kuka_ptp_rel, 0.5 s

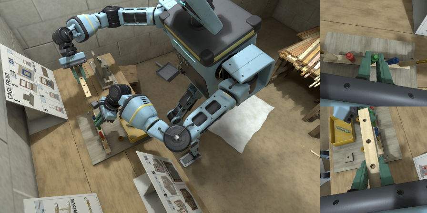R joints 102 44 -72 77 -65 78 -60, 585 -199 203, 0 65 -76, 100 0 -1, 21. L joints 92 14 -79 93 -147 82 71, 600 1 109, 64 -7 -76, -10 -99 1, 12. Torso joints 441. Base. Camera 582 553 886, -29 -51 -81, -88 48 1

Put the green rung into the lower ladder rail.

R: PTP_REL {A1 0.00, A2 -0.05, A3 -0.01, A4 -0.07, A5 -0.01, A6 0.01, A7 -0.01}
R: GRIP(0.0)
L: PTP_REL {A1 -0.56, A2 -0.30, A3 -0.33, A4 -1.34, A5 -0.56, A6 -1.21, A7 -0.23}
L: GRIP(0.0)
